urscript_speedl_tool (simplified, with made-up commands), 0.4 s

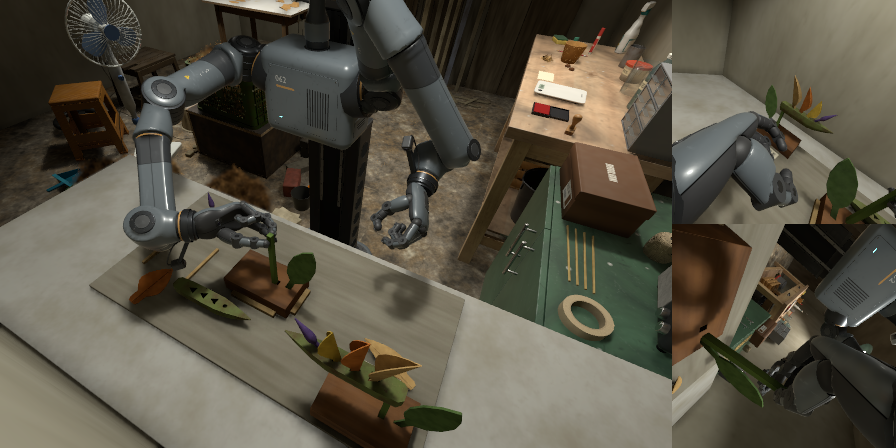R -119 496 444, 89 2 -46, 46 5 89, 6, tips 16 36 123, 25 58 125, 6 59 124, -14 43 56. L 106 489 451, -80 52 -31, -38 -2 93, 14, tips 17 -25 108, 26 -67 109, 6 -44 75, -13 -40 66. Base. Camera 691, 3 71 70, 100 -4 0

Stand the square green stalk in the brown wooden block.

right: speedl(in_tool([0.006, 0.003, -0.001, 0.00, 0.00, 0.04]), a=5)
right: rq_move(255)
right: set_thumb([0.003, 0.001, 0.001])
right: set_index([0.000, 0.000, 0.000])
right: set_middle([0.000, 0.000, 0.000])
right: set_ring([0.000, 0.000, 0.000])
left: speedl(in_tool([0.000, 0.000, 0.000, 0.00, 0.00, 0.00]), a=5)
left: rq_move(218)
left: set_thumb([0.000, 0.000, 0.000])
left: set_index([0.000, 0.000, 0.000])
left: set_middle([0.000, 0.000, 0.000])
left: set_ring([0.000, 0.000, 0.000])
set_base([0.000, 0.000, 0.000])
